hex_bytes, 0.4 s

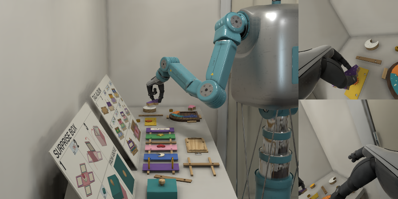R 393 325 1967, -89 35 -29, -38 -24 89, 96, tips 15 -12 123, 21 106 124, 4 106 125. L 27 439 1811, 9 98 18, 81 3 -58, 10, tips 15 -30 124, 15 -66 125, 7 -45 63. Base. Camera 552, 0 24 97, 100 2 0

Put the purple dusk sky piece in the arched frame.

8008008008008008000008008008008008008008008008008F688A83973981FB9DFFF800800800800800800800800800800800800
